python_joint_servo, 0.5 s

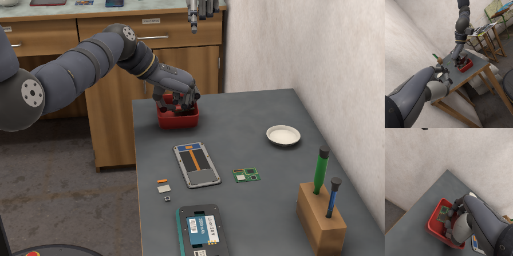R joints 22 8 -76 88 -15 -67 69, 413 81 896, 9 2 -100, 97 22 9, 4, tips 18 32 107, 19 57 109, 7 45 63, -10 43 56, -22 41 51. L joints 54 67 -92 79 -25 54 65, 439 316 997, 5 -34 -94, -14 93 -34, 0, tips 32 -78 94, 29 -110 121, 5 -41 64, -10 -38 59, -22 -37 55. Torso joints 920. Base. Camera 509 -868 1489, -6 83 -56, 100 7 -1
right.servo_j([0.391, 0.146, -1.323, 1.541, -0.269, -1.175, 1.212])
right.gripper.move(0.004)
right.move_thumb(0.018, 0.032, 0.107)
right.move_index(0.019, 0.057, 0.109)
right.move_middle(0.007, 0.045, 0.063)
right.move_ring(-0.010, 0.043, 0.056)
right.move_little(-0.022, 0.041, 0.051)
left.servo_j([0.935, 1.177, -1.599, 1.374, -0.436, 0.939, 1.136])
left.gripper.move(0.000)
left.move_thumb(0.032, -0.078, 0.094)
left.move_index(0.029, -0.110, 0.121)
left.move_middle(0.005, -0.041, 0.064)
left.move_ring(-0.010, -0.038, 0.059)
left.move_little(-0.022, -0.037, 0.055)
torso.move(0.920)
base.move(0.000, 0.000, 0.000)

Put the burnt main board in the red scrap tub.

right.servo_j([0.390, 0.144, -1.324, 1.527, -0.269, -1.168, 1.215])
right.gripper.move(0.018)
right.move_thumb(0.017, 0.024, 0.106)
right.move_index(0.017, 0.070, 0.107)
right.move_middle(0.007, 0.044, 0.072)
right.move_ring(-0.010, 0.041, 0.062)
right.move_little(-0.022, 0.040, 0.057)
left.servo_j([0.936, 1.174, -1.600, 1.370, -0.437, 0.941, 1.137])
left.move_ring(-0.010, -0.038, 0.060)
